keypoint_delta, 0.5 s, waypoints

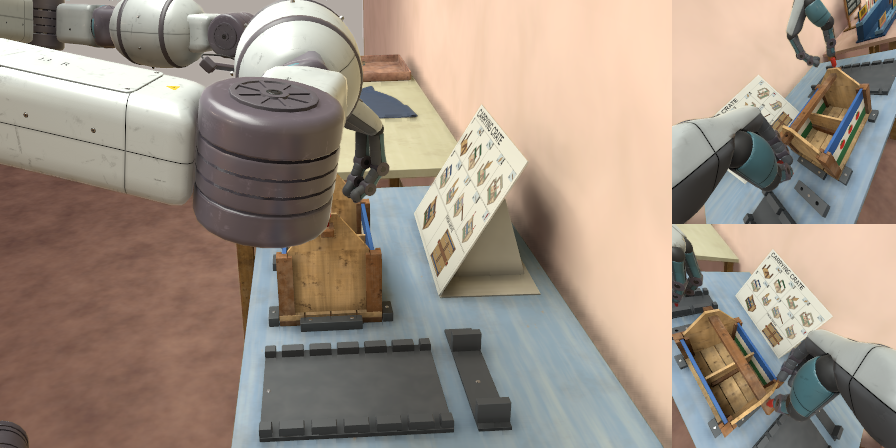R -5 391 1093, -16 98 -8, 87 18 47, 24, tips 21 36 153, 30 80 155, 6 81 154. L -89 430 1380, 5 100 -3, -88 6 47, 0, tips 22 -47 153, 29 -64 154, 5 -69 155. Base. Camera 623, -1 38 92, 100 3 0

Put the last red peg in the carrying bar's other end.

R499500499498500500506500504t500500500i500500500m500499501 L549448450502500500502500500t501490498i500504498m501506497 B500500500
